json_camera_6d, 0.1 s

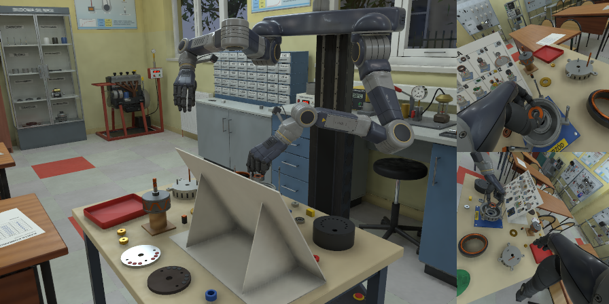R -143 -175 1430, 3 96 28, -8 28 -96, 96, tips 15 -12 123, 21 106 124, 4 106 125, -13 107 122, -28 104 102. L 94 65 1214, -12 82 56, 90 -15 41, 13, tips 14 -27 125, 16 -65 126, 7 -45 63, -10 -43 56, -22 -41 51. Base. Camera 1360, -3 -96 -28
{"right": {"position": [-0.143, -0.175, 1.430], "rotation": [0.997, -0.005, -0.080, -0.076, 0.279, -0.957], "gripper": 0.096, "thumb": [0.015, -0.012, 0.123], "index": [0.021, 0.106, 0.124], "middle": [0.004, 0.106, 0.125], "ring": [-0.013, 0.107, 0.122], "little": [-0.028, 0.104, 0.102]}, "left": {"position": [0.094, 0.065, 1.214], "rotation": [-0.421, -0.554, 0.719, 0.899, -0.149, 0.412], "gripper": 0.013, "thumb": [0.014, -0.027, 0.125], "index": [0.016, -0.065, 0.126], "middle": [0.007, -0.045, 0.063], "ring": [-0.010, -0.043, 0.056], "little": [-0.022, -0.041, 0.051]}, "base": [0.000, 0.000, 0.000]}

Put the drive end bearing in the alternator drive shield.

{"right": {"position": [-0.144, -0.175, 1.431], "rotation": [0.997, -0.004, -0.080, -0.076, 0.279, -0.957], "gripper": 0.096, "thumb": [0.015, -0.012, 0.123], "index": [0.021, 0.106, 0.124], "middle": [0.004, 0.106, 0.125], "ring": [-0.013, 0.107, 0.122], "little": [-0.028, 0.104, 0.102]}, "left": {"position": [0.095, 0.096, 1.222], "rotation": [-0.423, -0.551, 0.719, 0.898, -0.150, 0.414], "gripper": 0.000, "thumb": [0.017, -0.045, 0.119], "index": [0.018, -0.048, 0.120], "middle": [0.007, -0.045, 0.063], "ring": [-0.010, -0.044, 0.055], "little": [-0.021, -0.041, 0.051]}, "base": [0.000, 0.000, 0.000]}
